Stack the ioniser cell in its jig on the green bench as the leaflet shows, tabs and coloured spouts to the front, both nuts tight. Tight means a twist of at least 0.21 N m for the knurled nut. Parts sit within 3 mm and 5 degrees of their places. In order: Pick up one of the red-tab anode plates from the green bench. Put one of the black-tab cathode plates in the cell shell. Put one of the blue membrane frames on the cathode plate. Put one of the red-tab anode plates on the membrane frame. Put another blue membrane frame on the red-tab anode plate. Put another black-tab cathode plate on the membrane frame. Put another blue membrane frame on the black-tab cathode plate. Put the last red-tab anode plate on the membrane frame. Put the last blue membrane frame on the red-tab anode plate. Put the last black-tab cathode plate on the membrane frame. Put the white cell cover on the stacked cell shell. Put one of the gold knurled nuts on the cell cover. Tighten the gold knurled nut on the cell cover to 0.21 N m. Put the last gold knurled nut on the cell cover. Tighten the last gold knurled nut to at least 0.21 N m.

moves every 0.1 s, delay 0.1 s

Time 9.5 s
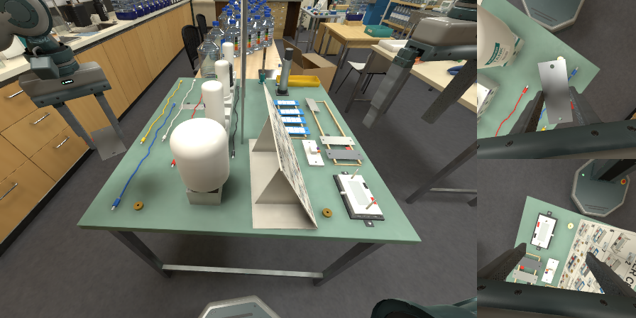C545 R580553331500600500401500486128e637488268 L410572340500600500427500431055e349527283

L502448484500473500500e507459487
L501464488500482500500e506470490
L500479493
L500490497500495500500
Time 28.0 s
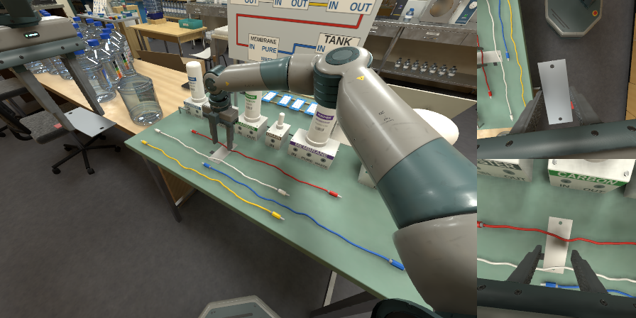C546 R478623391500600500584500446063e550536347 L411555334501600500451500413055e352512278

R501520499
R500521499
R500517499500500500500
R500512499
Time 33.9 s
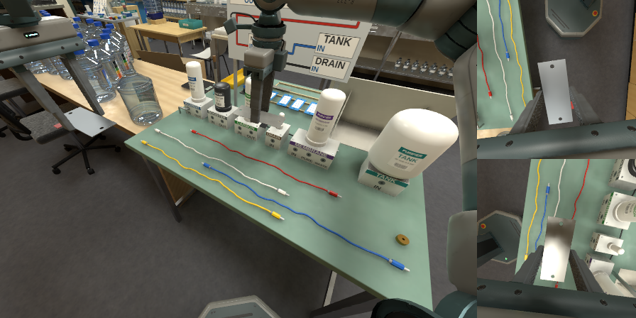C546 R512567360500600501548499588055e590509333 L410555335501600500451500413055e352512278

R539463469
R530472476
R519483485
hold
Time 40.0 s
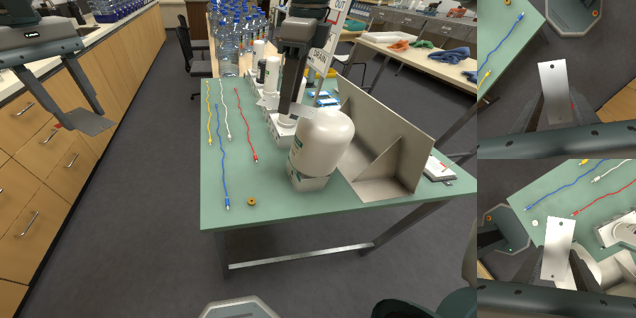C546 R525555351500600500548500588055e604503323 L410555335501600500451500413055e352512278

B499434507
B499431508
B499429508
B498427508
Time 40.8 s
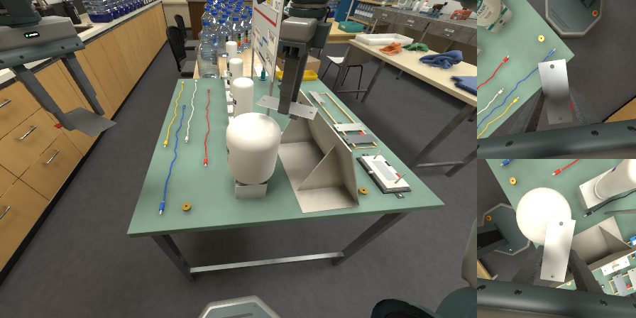C546 R525555351500600500548500588055e601503322 L410555335500600500451500413055e348512278

B499421509
B499420509
B498419509
B498419509
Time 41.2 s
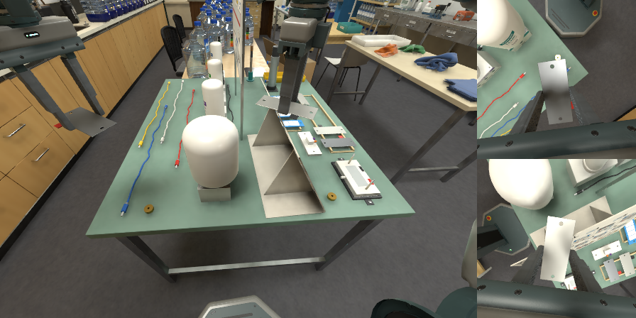C546 R525555351500600500548500588055e600503322 L410555335500600500451500413055e348512278

B498419509
B498419509
B498419509
B499419509
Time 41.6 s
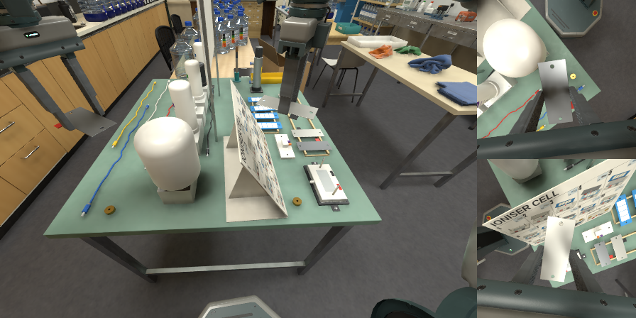C546 R525555351500600500548500588055e600503322 L410555335500600500451500413055e348512278

B499420509
B498422509
B498423509
B498424509
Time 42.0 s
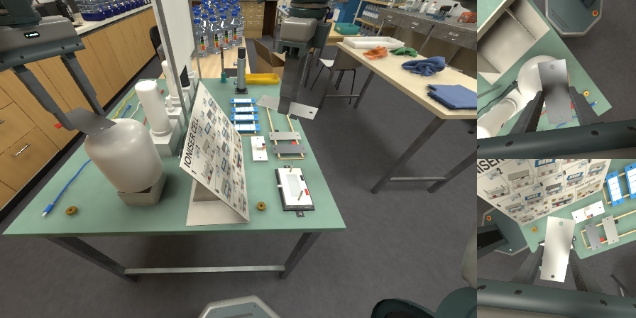C546 R525555351500600500548500588055e604503323 L410555335500600500451500413055e352512278

B499425508
B498427508
B499429508
B498431508
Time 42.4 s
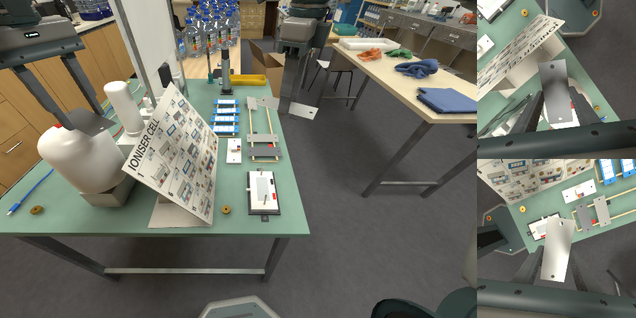C546 R525555351500600500548500588055e601503322 L410555335500600500451500413055e348512278

B499433507
B498435507
B499438507
B498440507
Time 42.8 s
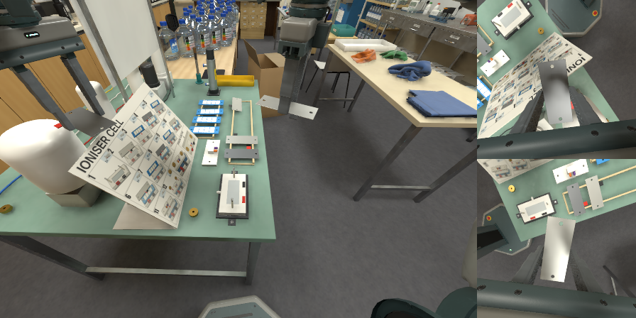C546 R525555351500600500548500588055e601503322 L410555335500600500451500413055e349512278

B499443507
B499446506
B499450505
B498453505
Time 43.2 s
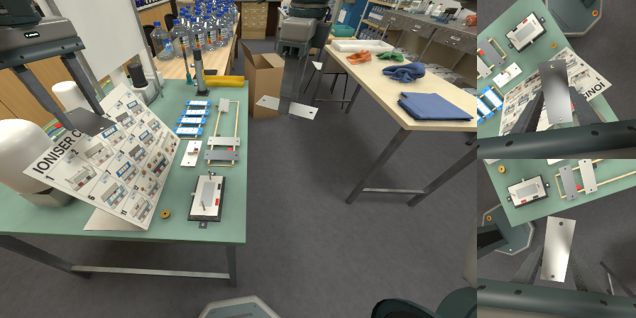C546 R525555351500600500548500588055e604503323 L410555335500600500451500413055e351512278

B499457505
B499460505
B499463504
B499467504
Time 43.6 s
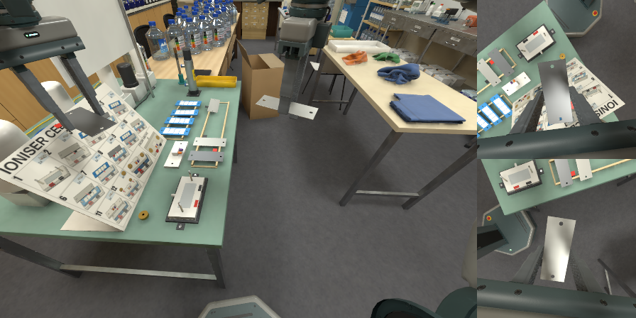C546 R525555351500600500548500588055e604503323 L410555335500600500451500413055e352512278

B500471503
B500475503
B499478503
B499482502
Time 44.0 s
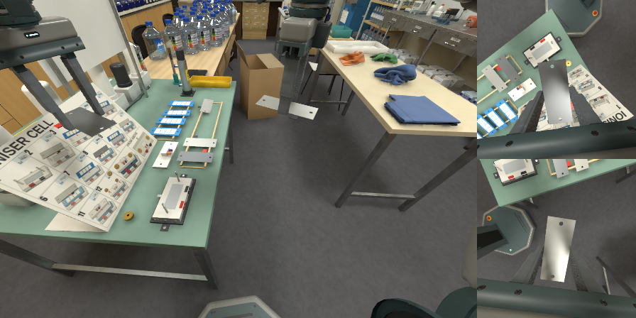C546 R525555351500600500548500588055e604503323 L410555335500600500451500413055e352512278

B499486501
B500490501
hold
B501497502
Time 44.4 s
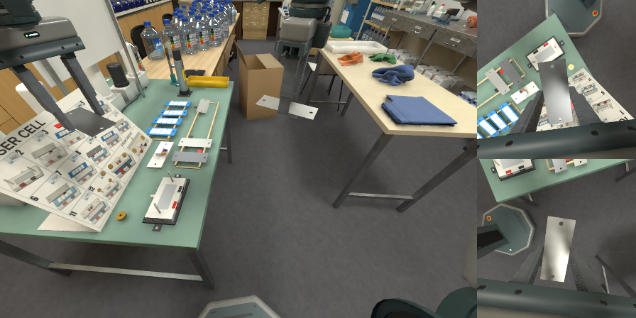C546 R525555351500600500548500588055e603503323 L410555335500600500451500413055e351512278

B502495506
B505489513
B508482522
B511475530
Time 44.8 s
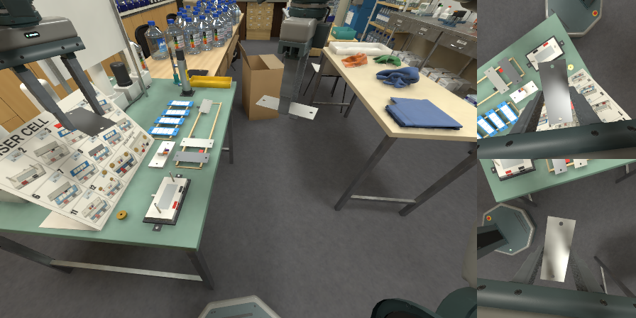C545 R525555351500600500548500588055e605503322 L411555335501600500451500413055e352512279

B514468538
B517462546
B521457554
B524452560
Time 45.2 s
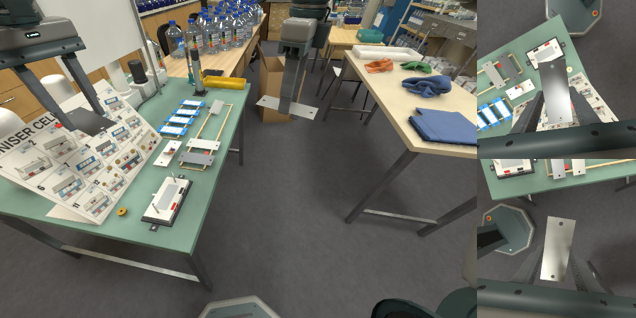C545 R525555351500600500548500588055e604503320 L411555335500600500451500413055e351512280

B526447565
B528443570
B530440575
B532437579
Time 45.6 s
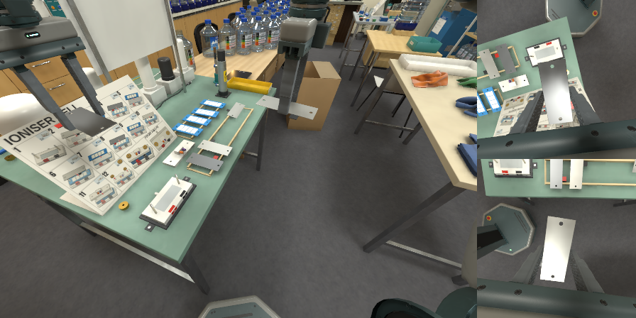C545 R525555351500600500548500588055e604503319 L410555335501600500451500413055e351512280

B533434582
B534433584
B535432586
B535432586
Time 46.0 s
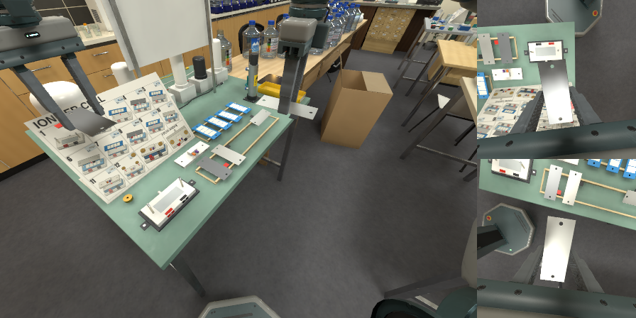C545 R525555351500600500548500588055e604503323 L410555335500600500451500413055e352512278

B535432585
B534433584
B533435582
B532437579
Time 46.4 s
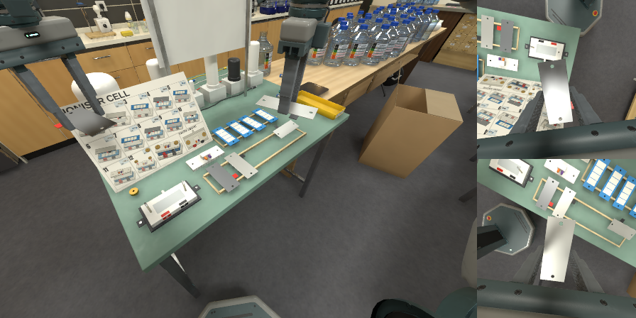C546 R525555351500600500548500588055e604503323 L410555335500600500451500413055e351512278

B530440574
B528444570
B526448565
B523452559
